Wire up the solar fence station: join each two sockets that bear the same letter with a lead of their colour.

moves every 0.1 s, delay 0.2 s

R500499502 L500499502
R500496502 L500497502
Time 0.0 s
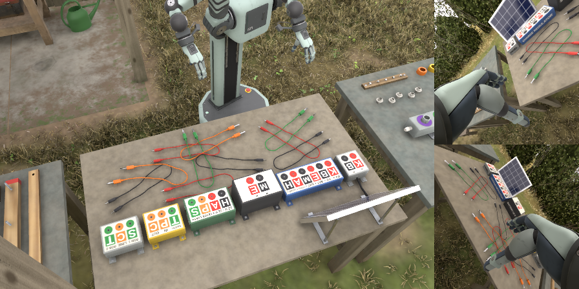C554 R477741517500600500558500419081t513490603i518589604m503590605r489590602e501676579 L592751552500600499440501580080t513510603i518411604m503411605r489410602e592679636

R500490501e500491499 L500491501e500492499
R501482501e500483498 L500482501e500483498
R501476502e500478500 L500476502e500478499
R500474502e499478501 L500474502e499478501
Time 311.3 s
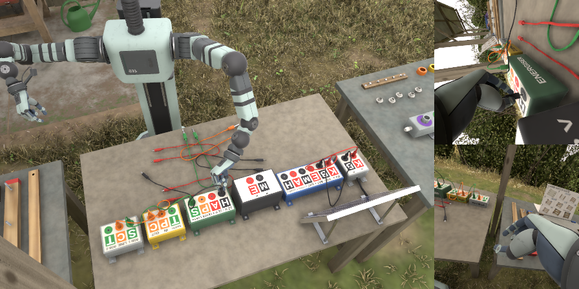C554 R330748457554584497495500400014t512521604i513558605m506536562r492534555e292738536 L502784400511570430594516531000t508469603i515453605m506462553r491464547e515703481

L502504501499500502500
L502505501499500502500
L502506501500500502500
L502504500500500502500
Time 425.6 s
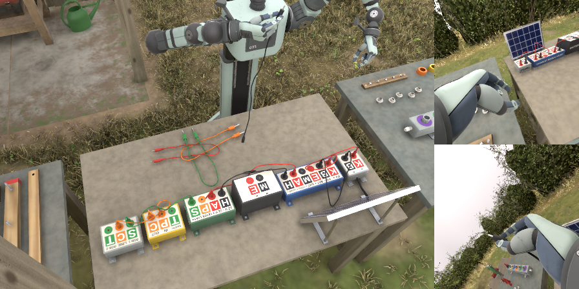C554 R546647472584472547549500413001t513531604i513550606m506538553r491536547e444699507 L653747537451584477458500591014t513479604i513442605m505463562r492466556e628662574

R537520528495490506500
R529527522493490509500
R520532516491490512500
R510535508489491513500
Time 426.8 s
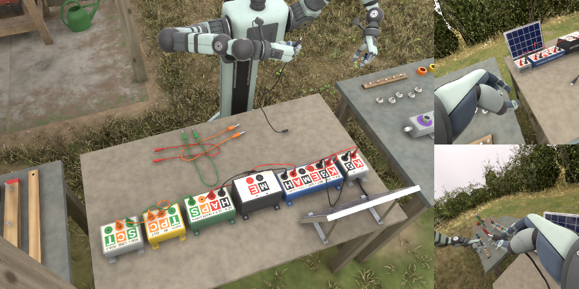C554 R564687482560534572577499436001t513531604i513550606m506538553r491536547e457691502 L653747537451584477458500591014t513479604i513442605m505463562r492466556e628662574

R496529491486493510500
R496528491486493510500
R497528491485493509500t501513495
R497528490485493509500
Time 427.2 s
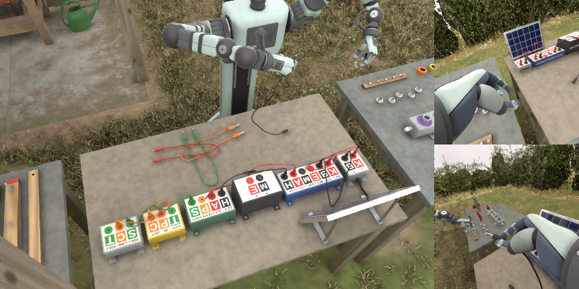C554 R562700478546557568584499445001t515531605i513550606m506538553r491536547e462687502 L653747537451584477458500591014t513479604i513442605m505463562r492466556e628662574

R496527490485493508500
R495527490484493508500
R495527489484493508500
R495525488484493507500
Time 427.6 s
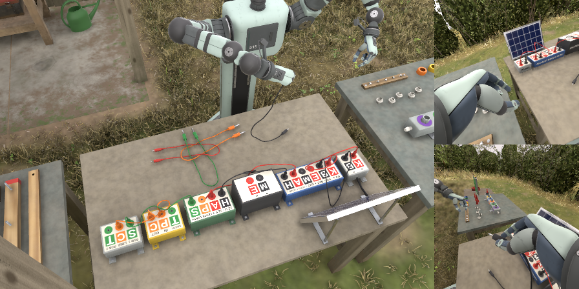C554 R561713473531576557589498455001t515531604i513551606m506538553r491536547e467682503 L653747537451584477458500591014t513479604i513442605m505463562r492466556e628662574

R495525488484493506500
R494524487484493506500
R493523487484493506500e511496500
R492522486483493505500
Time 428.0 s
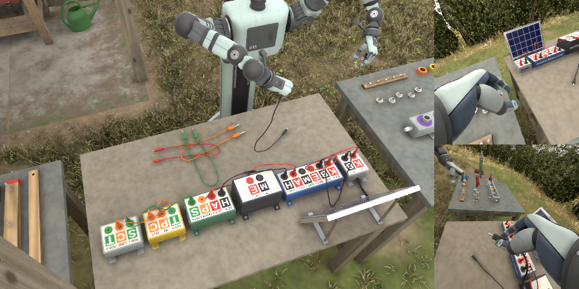C554 R558725466517590540594498465001t515531604i513551606m506538553r491536547e473678504 L653747537451584477458500591014t513479604i513442605m505463562r492466556e628662574

R492522485483493505500
R492520484483493504500
R491519484483493503500t500512496
R490519482483493503500
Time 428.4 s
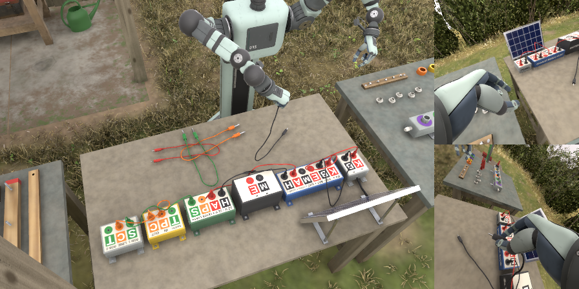C554 R555734459507598517597498475001t515531604i513551606m506538553r491536547e477676504 L653747537451584477458500591014t513479604i513442605m505463562r492466556e628662575

R490518481483493503500
R489517481483494502500
R488516480482494502500
R488514479482493501500
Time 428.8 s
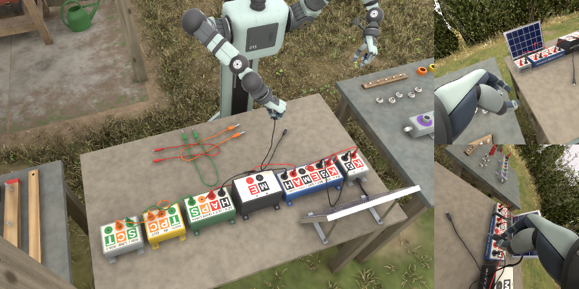C554 R551743449502600492599497486001t514531605i513551606m506538553r491536547e478676504 L653747537451584477458500591014t513479604i513442605m505463562r492466556e628662574

R488514478483493501500
R487514477483494500500
R487514476482493500500
R487515476482493499500
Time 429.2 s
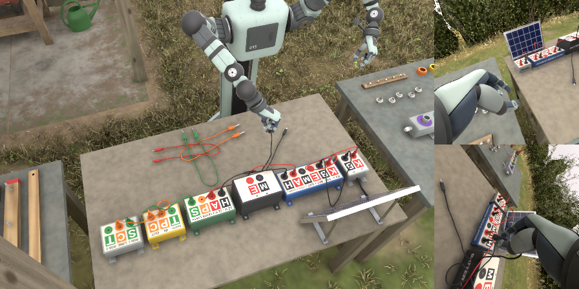C554 R546749438502594467600497496001t514531605i513551606m506538553r491536547e477678503 L653747537451584477458500591014t513479604i513442605m505463562r492466556e628662575

R486515474483494499500
R486518473483494498500
R488520472483493498500
R490525471485494498500t500514495i502486495
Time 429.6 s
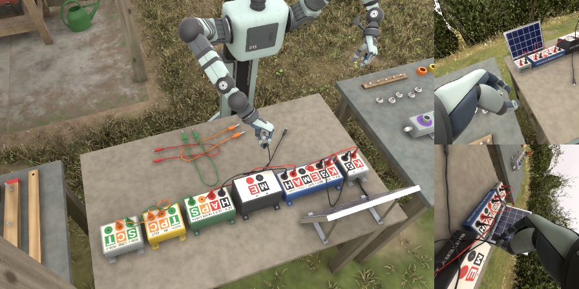C554 R541756426507583444600496507001t514531605i513551606m506538553r491536547e475684499 L653747537451584477458500591014t513479604i513442605m505463562r492466556e628662575

R494529470488495498500t500512496i502487496
R498530475493497498500t501515494i503485494
R501525483t501517493i503482493
R502513492t501515494i502485494
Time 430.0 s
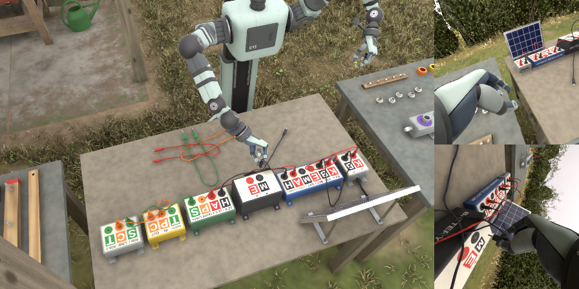C554 R538768413513572431599496515001t513531604i513550606m506538553r491536547e476697491 L653747536451584477458500591014t513479604i513442605m505463562r492466556e628662575

Rt501512496i502488496
hold
hold
hold
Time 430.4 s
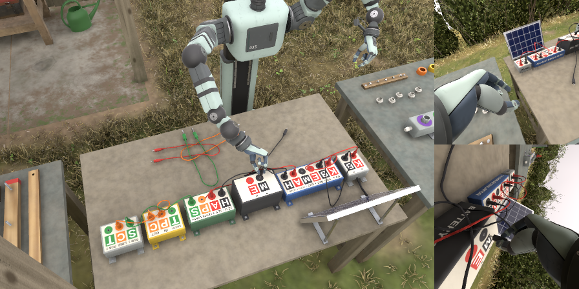C554 R538771411514571431599496515001t513530604i513550606m506538553r491536547e477700489 L653747537451584477458500591014t513479604i513442605m505463562r492466556e628662575

hold
R499500500
R499499500
hold
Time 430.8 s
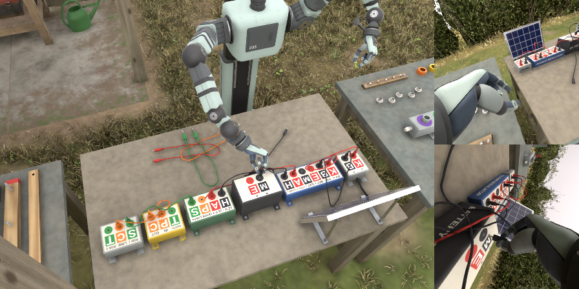C554 R538771410514571431599496515001t513530604i513550606m506538553r491536547e477701489 L653747537451584477458500591014t513479604i513442605m505463562r492466556e628662575

hold
R499499501
hold
R498501501499500500500
R497503503498500501500
R498504503498500501500
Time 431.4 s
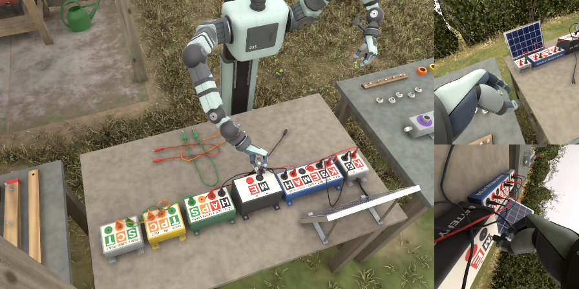C554 R538771410514571431599496515001t513530604i513550606m506538553r491536547e477701489 L653747537451584477458500591014t513479604i513442605m505463562r492466556e628662575

R499501502
R499500502499500500500t502513495
hold
hold
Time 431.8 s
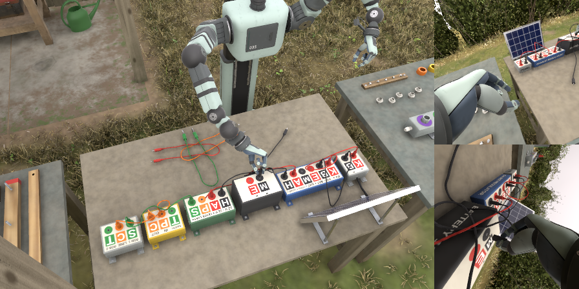C554 R537772411513570429599497515001t513530604i513550606m506538553r491536547e477701489 L653747537451584477458500591014t513479604i513442605m505463562r492466556e628662575

hold
R500499500
R501499500
R501500501t502512496i502489496
R500502501
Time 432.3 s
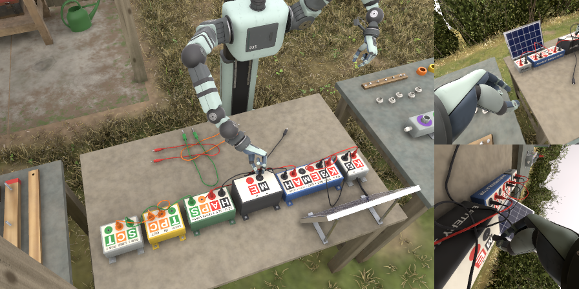C554 R538772411513569429599497515001t513531604i513550606m506538553r491536547e477701489 L653747537451584477458500591014t513479604i513442605m505463562r492466556e628662575

R499504501
R499504501e499506498
Re498505499
R499501501
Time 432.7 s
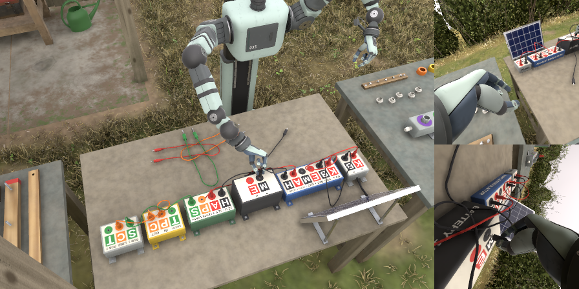C554 R538774411513569429599497515001t514531604i514551606m506538553r491536547e477702489 L653747537451584477458500591014t513479604i513442605m505463562r492466556e628661575

Rt502511496
R500500501
hold
R500501501502500501500
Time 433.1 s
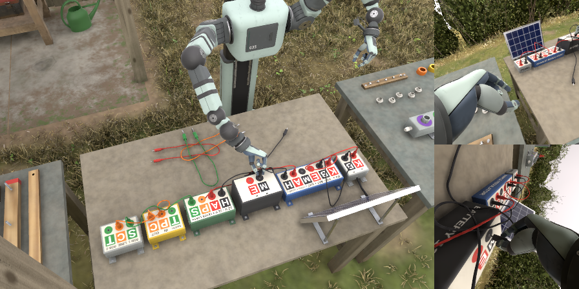C554 R538774411513569429599497515001t514530604i514550606m506538553r491536547e477702489 L653747537451584477458500591014t513479604i513442605m505463562r492466556e628662575

R499501501503500501500
R499502501502500500500t503514496i502487496
R499502500501500498500t503516494i502485494
R499503500501500497500t503518493i502483493
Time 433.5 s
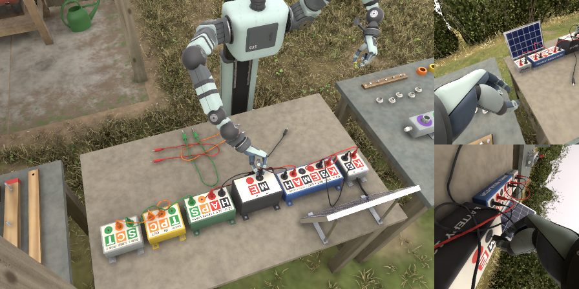C554 R538774411512571431599498515001t513530604i514550606m506538553r491536547e477702489 L653747537451584477458500591014t513479604i513442605m505463562r492466556e628662575

R498503501t504520492i503480492
R498504501500500498500t504522490i504479491
R498504501500501497500t505523490i504478490
R498505501501501498500t505522490i502477489
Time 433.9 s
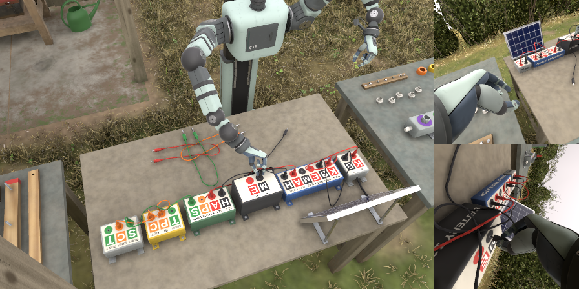C554 R538775411515571431599495515000t513531604i515550606m506538553r491536547e476704488 L653747537451584477458500591014t513479604i513442605m505463562r492466556e628662574

Ri504477490
hold
R499500501
R499499501
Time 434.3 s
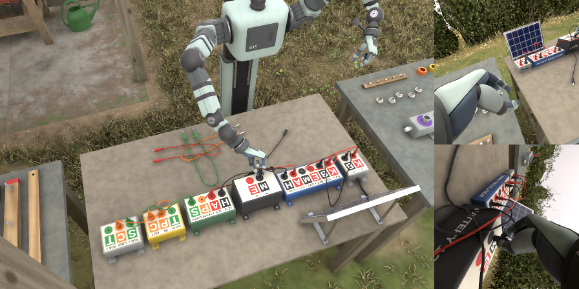C554 R538776411516571431599492515000t512532604i513550606m506538553r491536547e476705488 L653747537451584477458500591014t513479604i513442605m505463562r492466556e628662574

hold
hold
Rt503512496i502488496
R499499501t499500500i500499500
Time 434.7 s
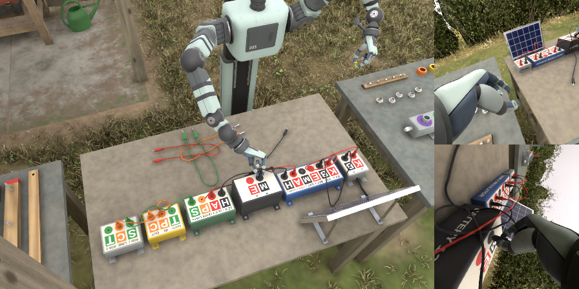C554 R538775411516571432599492515000t513531604i513550606m506538553r491536547e476705488 L653747537451584477458500591014t513479604i513442605m505463562r492466556e628662575

Rt500499500i500501500
R500498500500500501500
R500496500499500506500t501500500i500500499
R501493500498499510500t501499500i500501500
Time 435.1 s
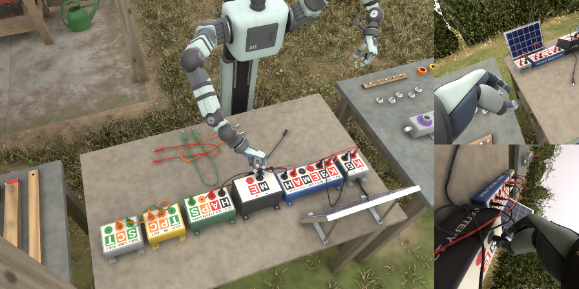C554 R537775411516571432599492515003t512529605i513552606m506538553r491536547e476704488 L653747537451584477458500591014t513479604i513442605m505463562r492466556e628662575

R502492500498500512500t500495500i499504500
R501492500498500513500t500494499i500504499m500500502r500499504
R501492501498500514500t500496500i500502500m500499506
R500493501498500513500t500498500i500499500m500499504r500499504
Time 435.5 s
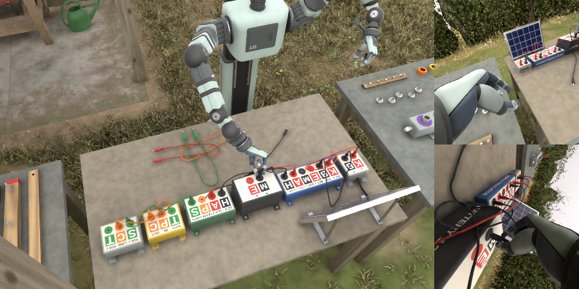C554 R538773410505571430599507515007t513527605i512555606m506538553r491536547e482698490 L653747537451584477458500591014t513479604i513442605m505463562r492466556e628662575

R500495500498500508500i500499500m500499506r501499504
Rr501499504
Rm500500504
R499499501r500500502
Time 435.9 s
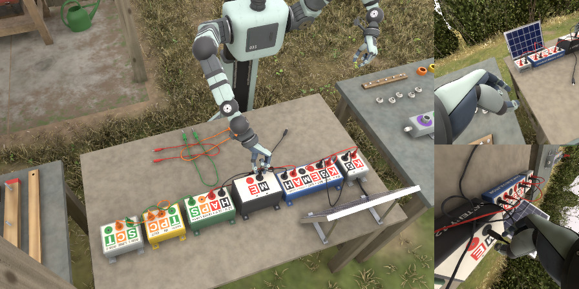C554 R538770410495569428596522515009t513524604i513555605m506536559r492534553e488693491 L653747537451584477458500591014t513479604i513442605m505463562r492466556e628662575

Rm499500502
hold
R500500502
R500500502
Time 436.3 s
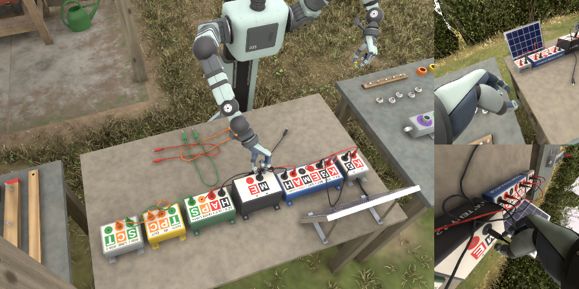C554 R538770410495569428596522514009t513524604i513555605m505536562r492534555e488693491 L653747537451584477458500591014t513479604i513442605m505463562r492466556e628662575

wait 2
Rt500502500i500499500
Rt500505500i500495500
R499498502
Rt500505500i501495500
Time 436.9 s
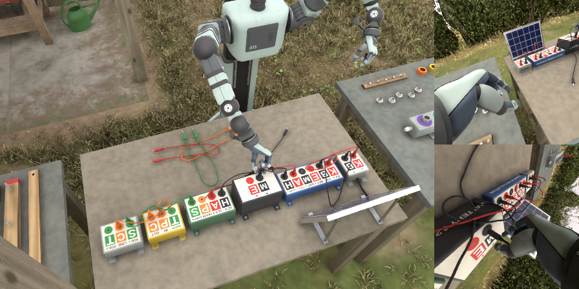C554 R538771410495570428596522514007t513525604i513554605m505536562r492534555e488693491 L653747537451584477458500591014t513479604i513442605m505463562r492466556e628662575

R499499501t500504500i501495500
Rt500504500i501495500
Rt500504500i500495500
Rt500503499i500496499
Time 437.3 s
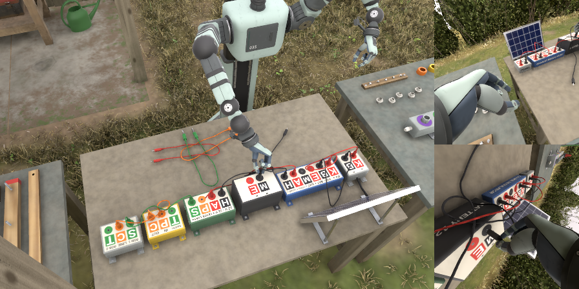C554 R538770410495569428596522514000t513530605i514549606m505536562r492534555e488693491 L653747537451584477458500591014t513479604i513442605m505463562r492466556e628662575

Rt501511496i502488496m500500498r500500498
Rt501518493i503482492m501500497
Rt502519493i504481492r500500497
Rm500500497
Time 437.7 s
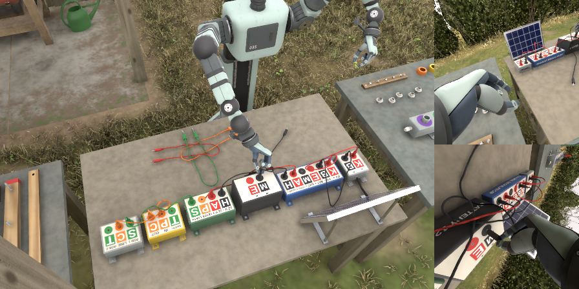C554 R538770410495569428596522515000t513531604i515547606m505536561r492534554e488693491 L653747537451584477458500591014t513479604i513442605m505463562r492466556e628662575

Ri501482492m500500497r500500498
Rr500500498
Rm500500497r500500498
hold
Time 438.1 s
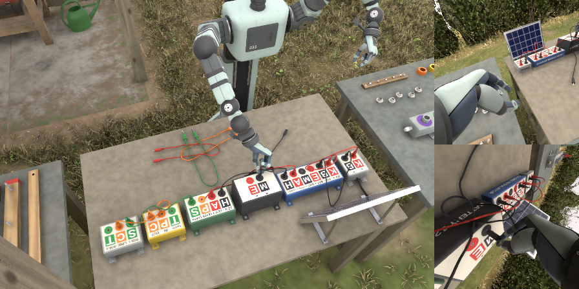C554 R538770410495569428596522515000t513532605i514546606m505536557r492534551e488693491 L653747537451584477458500591014t513479604i513442605m505463562r492466556e628662575

Rm500500497r500500498
hold
R499501501
R498504501m500501499r500501498
R498508501
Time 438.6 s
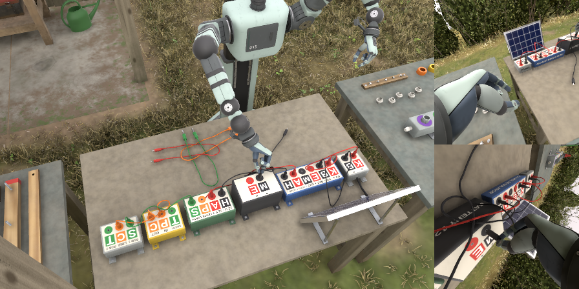C554 R538770410495569428596522514000t513532605i515546606m505536554r492534549e487693491 L653747537451584477458500591014t513479604i513442605m505463562r492466556e628662575

R496512501
R495515501
R494517500r500501499
R494519499
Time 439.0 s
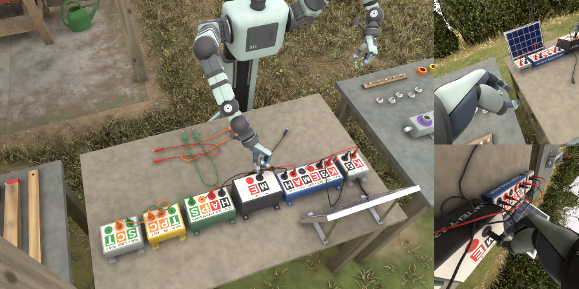C554 R538772411496569427597521514000t511531605i515546606m505537553r492535547e487694490 L653747537451584477458500591014t513479604i513442605m505463562r492466556e628662574

R493521499
R491524499
R490524498
R490522498
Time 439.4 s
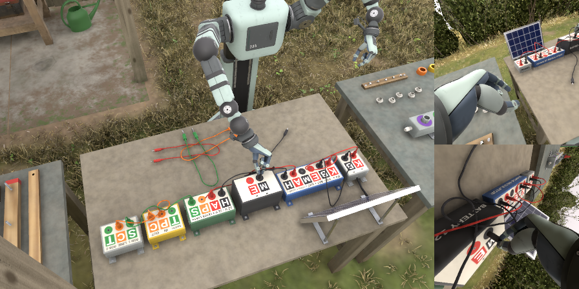C554 R539773411497567426597520515000t510530605i515544605m505537553r492536546e487696490 L653747538451584477458501591014t513479604i513442605m505463562r492466556e628662574

R491517498
R494510498
R496504498
R498499498
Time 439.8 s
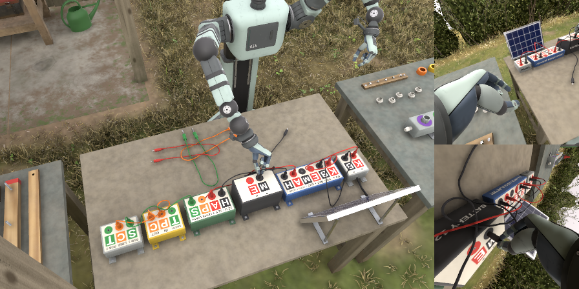C554 R539773411496568427597521515000t510530605i515545605m505537553r492536546e487695490 L653747537451584477458500591014t513479604i513442605m505463562r492466556e627662574

R498498499
hold
hold
R499499501500500500500
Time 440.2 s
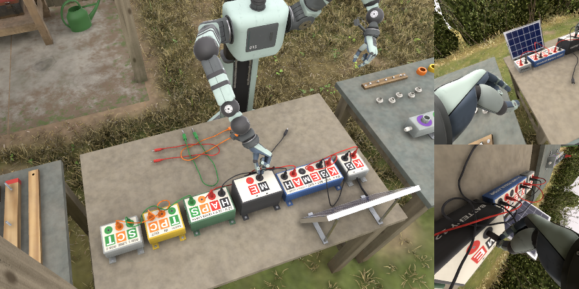C554 R539772411495570428596522515000t512531605i515545605m505537553r492536546e488694491 L653747536451584477458500591014t513479604i513442605m505463562r492466556e627662574

hold
hold
hold
Rt502518493i501484493r500500501
Rt501509496i500493496m500500503r500499503
